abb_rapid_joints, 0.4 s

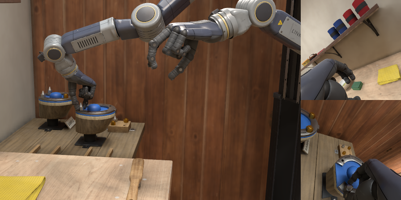R joints 5 54 50 24 -69 -96 133, 483 -408 143, 0 0 -100, -90 -44 0, 5, tips 15 33 125, 15 63 126, 7 45 63, -10 43 56, -22 42 51. L joints -13 -14 10 130 5 -49 -1, 453 169 361, 50 -7 -87, -86 7 -50, 36, tips 15 -21 125, 24 -72 125, 6 -72 125, -10 -40 66, -21 -39 59. Torso joints 820. Base. Camera 847 976 501, -40 -89 -23, -91 41 2
T_ROB_R: MoveAbsJ [4.9,54.4,50.0,23.7,-68.8,-96.0,133.1], vmax, fine, tool0;
T_ROB_R: g_MoveTo 5.2;
T_ROB_R: Set_thumb [15.1,33.5,124.6];
T_ROB_R: Set_index [15.4,62.7,125.6];
T_ROB_R: Set_middle [6.8,44.7,63.2];
T_ROB_R: Set_ring [-10.4,42.6,55.6];
T_ROB_R: Set_little [-22.1,41.9,50.7];
T_ROB_L: MoveAbsJ [-13.1,-13.7,10.4,129.7,5.3,-49.0,-0.5], vmax, fine, tool0;
T_ROB_L: g_MoveTo 35.9;
T_ROB_L: Set_thumb [15.2,-21.2,124.7];
T_ROB_L: Set_index [23.5,-72.3,125.3];
T_ROB_L: Set_middle [5.9,-72.0,125.1];
T_ROB_L: Set_ring [-9.7,-40.3,66.2];
T_ROB_L: Set_little [-21.5,-38.9,59.5];
Set_torso [819.6];
Set_base [0.0,0.0,0.0];

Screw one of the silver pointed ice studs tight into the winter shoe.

T_ROB_R: MoveAbsJ [-13.1,36.4,48.2,56.6,-63.5,-81.4,89.2], vmax, fine, tool0;
T_ROB_R: g_MoveTo 14.1;
T_ROB_R: Set_thumb [15.2,26.9,124.4];
T_ROB_R: Set_index [15.3,68.2,125.3];
T_ROB_R: Set_middle [6.8,43.2,66.2];
T_ROB_R: Set_ring [-10.4,41.6,58.1];
T_ROB_R: Set_little [-22.1,40.9,53.1];
T_ROB_L: MoveAbsJ [-13.1,-13.6,10.3,129.8,5.1,-49.3,-0.4], vmax, fine, tool0;
T_ROB_L: g_MoveTo 35.6;
T_ROB_L: Set_thumb [15.3,-21.2,124.8];
T_ROB_L: Set_index [23.6,-72.2,125.3];
T_ROB_L: Set_middle [5.9,-71.9,125.2];
T_ROB_L: Set_ring [-9.8,-40.5,65.5];
T_ROB_L: Set_little [-21.3,-38.8,59.5];
Set_torso [818.5];
Set_base [0.0,-0.1,0.0];
